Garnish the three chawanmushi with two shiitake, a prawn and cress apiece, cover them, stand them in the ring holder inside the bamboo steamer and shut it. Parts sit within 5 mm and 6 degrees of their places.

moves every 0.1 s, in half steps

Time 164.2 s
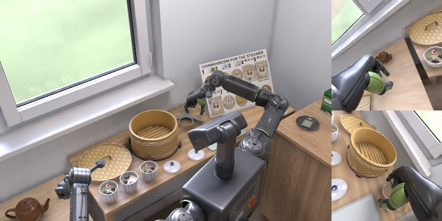C537 R526777614501600500402501520034t515513625i515580625m506544574r490540566l478539559e614748579 L402769476500600500576500435007t515469624i515438626m507456574r490460566l479461559e433740387

R573534557502432501500t500509500i500488500
R573534557502432501500t500509500i500488500
R573536557502434501500t500509500i500495500
R572536554502434501500t500502500i500498500
R570534554502434501500t500500499i500497500r500500499e430490534
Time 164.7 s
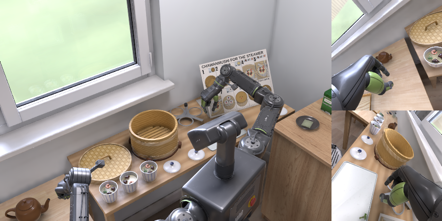C537 R546787630500600500409500459014t515526625i515567625m506543574r490540566l478539559e608748582 L402769476500600500576500435007t515469624i515438626m507456574r490460566l479461559e433740387

R562540548500440500500t500501500i500498500r500500499
R550552540503452499500t500502500m500500499
R541562531503462497500l501500499
R525556518502476496500i500498500m500500501l501500500
R511546505501490498500t500501500m500501500
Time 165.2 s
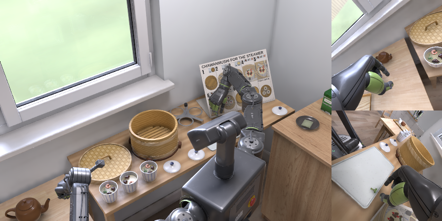C537 R559802640499600499433499426012t515526624i515565626m506543573r490540565l479539559e587751590 L402769476500600500576500435007t515469624i515438626m507456574r490460566l479461559e433741387

R504526500i500499500m500500501r500500501
Rt500503500i500501500
R501496498
R501496498501500498500
R502500496501498498500
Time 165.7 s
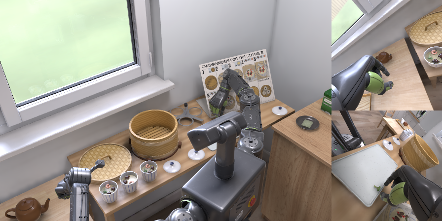C537 R560805640500600500434500425010t515529624i516564626m506543574r490540566l479539559e586752590 L402769476500600500576500435007t515469624i515438626m507456574r490460566l479461559e433741387

R505514489501496498500
R510526483501496498500
R508530486
R505526494500498500500t500505500i500494500
R502514496
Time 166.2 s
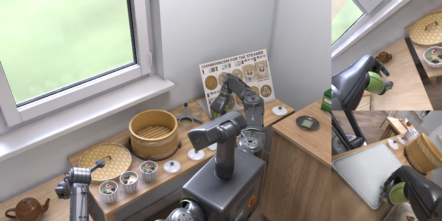C537 R561812638501600500436500423008t515530624i516563626m506543574r490540566l479539559e590755589 L402769476500600500576500435007t515469624i515438626m507456574r490460566l479461559e433741387

Rt500505500i500494500
Rt500505500i501493500
Rt500505500i501493500
Rt500501500i501496499
Rt500501499m500500499r500500499
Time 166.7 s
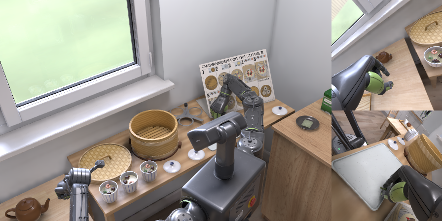C537 R561812637500600500436500423001t515535625i516559627m506543574r490540566l479539559e590755589 L402769476501600500576500435007t515469624i515438626m507456574r490460566l479461559e433741387

Rl500500499
Rm500500498
R502502501r500500499
R502500501
R502498501
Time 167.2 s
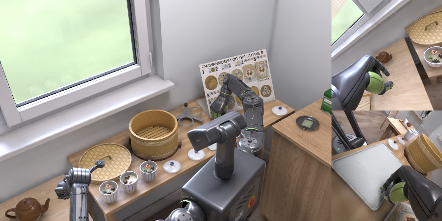C537 R561812637501600500436500423001t515535624i516559626m506544572r490540565l479539558e590755589 L402769476501600500576500435007t515469624i515438626m507456574r490460566l479461559e433741387

hold
R503496499
R501494498
R501492498
R501484498
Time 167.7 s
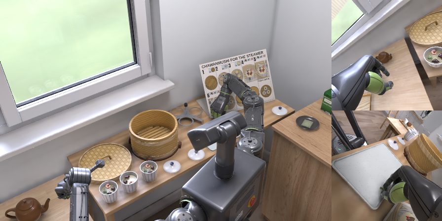C537 R561811638501600500436501423001t515534624i516558626m506543572r490540565l479539558e591754589 L402769476500600500576500435007t515469624i515438626m507456574r490460566l479461559e433741387

R501464498
R499442497
R498412495e508464497 Le500500500
R492390490e510456493
R476386476501502498500e518460490
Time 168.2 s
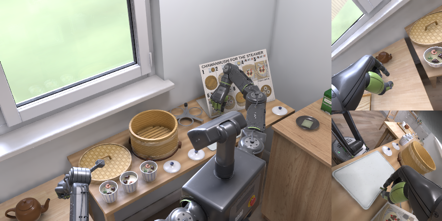C537 R560792637501600500436501423001t515534624i516558626m506543572r490540565l479539558e593747588 L402769476501600500576500435007t515469624i515438626m507456574r490460566l479461559e433740387

R457398459503506497500
R437424441503508497500
R421450427503510497500
R413472421504510495500
R409486420504510495500
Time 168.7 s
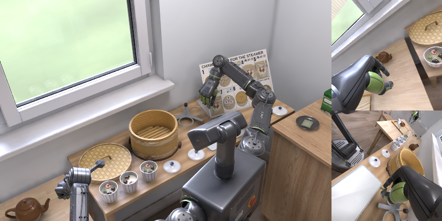C537 R542774621505600505431507428001t515534624i516558626m506543572r490540565l479539558e600743585 L402769476501600500576500435007t515469624i515438626m507456574r490460566l479461559e433741387

R405490418504512495500e496490500
R406492416504512495500
R406492416503512497500
R406494416502512496500
R407494419502512495500
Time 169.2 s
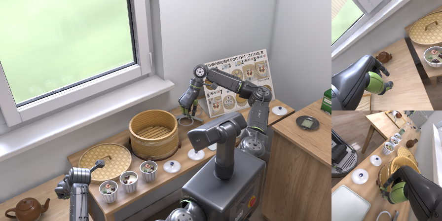C537 R517772599511599509424514437001t515534624i516558626m506543572r490540565l479539558e595740587 L402769476500600500576500435007t515469624i515438626m507456574r490460566l479461559e433741387

R407492419504510495500e442476511
R407492419504510495500e432470509
R407492419504512495500e423466505
R408492417504512495500e417466500
R410492418503512497500e408468494
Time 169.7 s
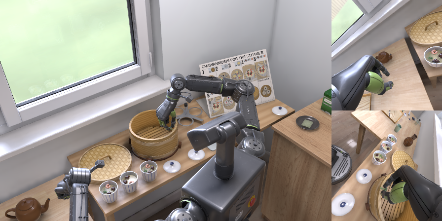C537 R491770576517598512419521446001t515534624i516558626m506543572r490540565l479539558e574732589 L402769476501600500576500435007t515469624i515438626m507456574r490460566l479461559e433741387

R409492420503510497500e403468487
R409490420504510495500e398466478
R410490418502512495500e394466468
R410492418502512495500e394470459
R411494420504512495500e395478451
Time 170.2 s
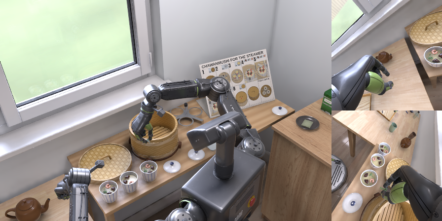C537 R465769554524596513415527456001t515534624i516558626m506543572r490540565l479539558e545723581 L402769476501600500576500435007t515469624i515438626m507456574r490460566l479461559e433741387

R413498421504510495500e397482441
R416518423502510495500e402494436
R424542431502510496500e411510440
R443576450501508498500e433528459
R466594469503504499500e455540478
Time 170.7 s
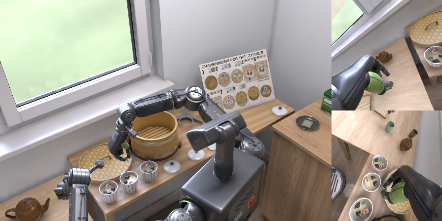C537 R444778534531594513413533465001t515534624i516558626m506543572r490540565l479539558e520723566 L402769476501600500576500435007t515469624i515438626m507456574r490460566l479461559e433741387

R486584487502502501500
R498560499
R504530502
hold
hold
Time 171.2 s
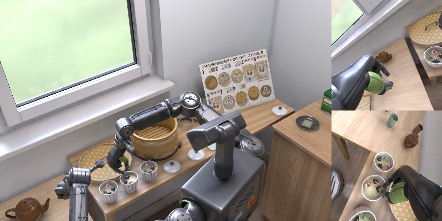C537 R441792533530594513412533466001t515534624i516558626m506543572r490540565l479539558e517730565 L402769476501600500576500435007t515469624i515438626m507456574r490460566l479461559e433741387

hold
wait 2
R504498502
R505498502
hold
hold
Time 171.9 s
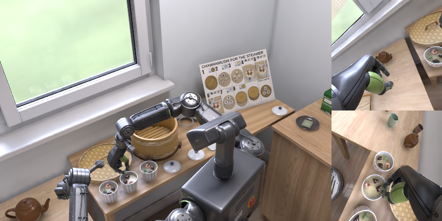C537 R442792533530594513412533465001t515534624i516558626m506543572r490540565l479539558e517730566 L402769476501600500576500435007t515469624i515438626m507456574r490460566l479461559e433741387

R504498500
R521502492502496496500
R535508485502492495500
R534518487502492495500
R526526492
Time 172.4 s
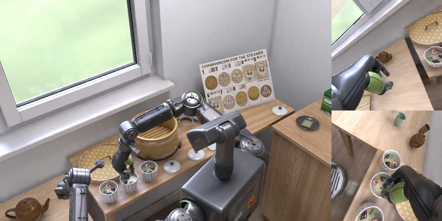C537 R448795531533593516415537462001t515534624i516558626m506543572r490540565l479539558e518730567 L402769476501600500576500435007t515469624i515438626m507456574r490460566l479461559e433741387

R515528496499498497500
R508522501
R505512502
hold
R503498499t500501500i500499500
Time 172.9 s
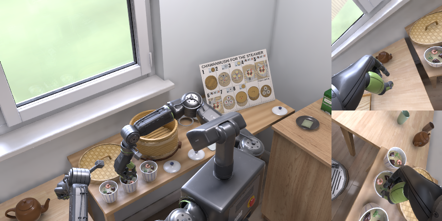C537 R449799531534593516416537461001t515535624i516558626m506543572r490540565l479539558e519732568 L402769476501600500576500435007t515469624i515438626m507456574r490460566l479461559e433741387

R501496498t500499500i500501500
Rt500496500i500503500e496492494
hold
R502496501502500501500
R503492499
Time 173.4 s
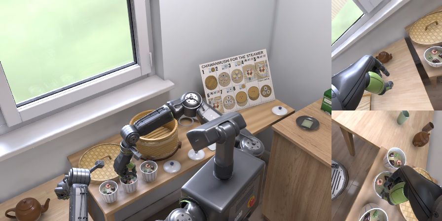C537 R449799530534593517416537462005t515532624i516561626m506543572r490540565l479539558e518731568 L402769476501600500576500435007t515469624i515438626m507456574r490460566l479461559e433741387

R503472499t500498500
R499452502498500505500
R481452513487500525500t500501500i499501499m500500501r500500501
R462466522478500543500l500500501
R461480524478500543500m500500501
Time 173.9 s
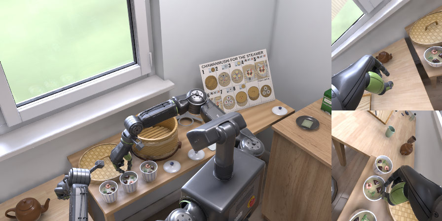C537 R442789533513599506410514459006t515532624i516561625m506544573r490540565l479539559e524731572 L402769476501600500576500435007t515469624i515438626m507456574r490460566l479461559e433741387

R469490519482500536500m500500501e529526528
R482494510488502521500e517516516
Re505504504
hold
hold
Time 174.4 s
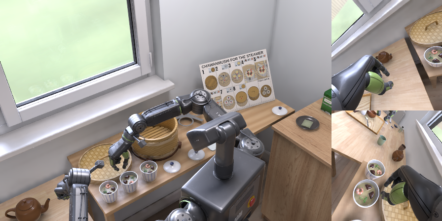C537 R438789534500600499409500458005t515532624i515562625m506544574r490540566l479539559e528735576 L402769476501600500576500435007t515469624i515438626m507456574r490460566l479461559e433741387

R504486502
R504474502
R503468499
R503470499
R503482499
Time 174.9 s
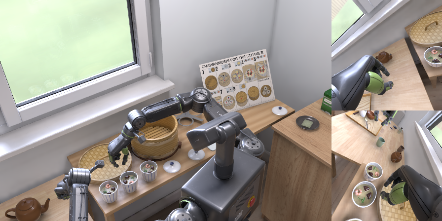C537 R438783534500600499409500459005t515532624i515562625m506544574r490540566l479539559e529732576 L402769476501600500576500435007t515469624i515438626m507456574r490460566l479461559e433741387

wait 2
R504498502
Rt500496501i500506502m500500504
Rt500482503i499521503m499504521
Rt500467501i504533501m498525542
Rt500463498i507533498m497548545
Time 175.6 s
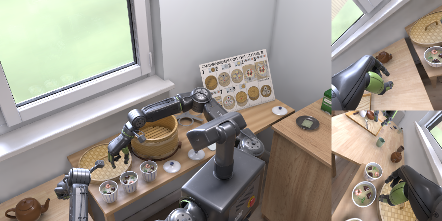C537 R438783534500600499409500459034t515516627i515581628m505548597r490540566l479539559e529732576 L402769476501600500576500435007t515469624i515438626m507456574r490460566l479461559e433741387

Rt500472496i507524496m501558528
Ri505513497m502536509
Rm502519500
hold
R503494499t500501501i501498501m501502500
